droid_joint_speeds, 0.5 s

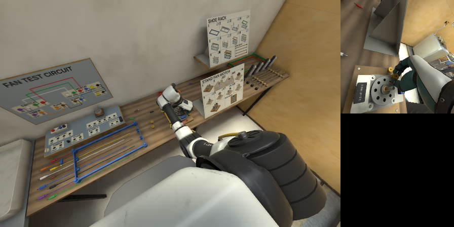R joints 21 4 74 -31 -109 109, 424 -366 894, 0 0 -100, -46 -89 0, 12, tips 15 34 123, 24 61 125, 6 61 124, -10 42 56, -22 42 51. Torso joints 459. Base. Head -29 55. Camera 54 -36 1553, 50 -28 -82, -49 -87 0

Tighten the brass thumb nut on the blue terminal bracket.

[-0.24, 0.01, 0.35, -0.05, 0.34, -0.64, 0.79, -0.007, -0.049, 0.016, 0.005, 0.028, 0.007, 0.000, 0.024, 0.007, 0.000, 0.000, 0.000, 0.000, 0.000, 0.000, 0.000, 0.000, 0.000, 0.000, 0.00, 0.00]
